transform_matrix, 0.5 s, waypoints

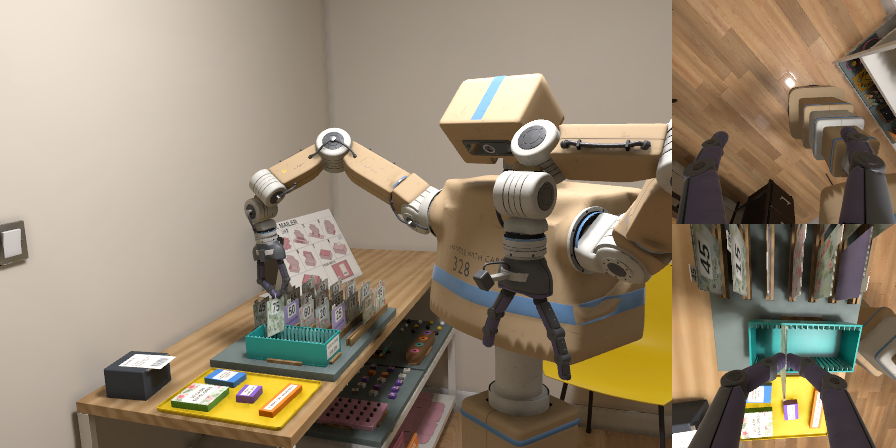R 306 -582 183, -10 2 -99, -62 78 8, 0, tips 0 -4 145, 0 7 146. L 287 291 295, 0 0 -100, 0 -100 0, 126, tips 0 75 146, 0 -74 147. Base. Camera 941 927 659, -47 -86 -18, -87 49 -5
right matrix: -0.775 -0.624 -0.103 0.306 -0.629 0.778 0.016 -0.582 0.071 0.077 -0.995 0.183; gripper: 0.000; thumb: 0.000 -0.004 0.145; index: 0.000 0.007 0.146
left matrix: 1.000 0.001 -0.002 0.287 0.001 -1.000 0.000 0.291 -0.002 0.000 -1.000 0.295; gripper: 0.126; thumb: 0.000 0.075 0.146; index: 0.000 -0.074 0.147
base: 0.000 0.000 0.000

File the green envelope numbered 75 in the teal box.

right matrix: -0.765 -0.618 -0.179 0.317 -0.621 0.782 -0.046 -0.573 0.168 0.076 -0.983 0.142; thumb: 0.000 0.019 0.131; index: 0.000 -0.028 0.121
left matrix: 1.000 0.001 -0.001 0.287 0.001 -1.000 -0.002 0.291 -0.001 0.002 -1.000 0.295
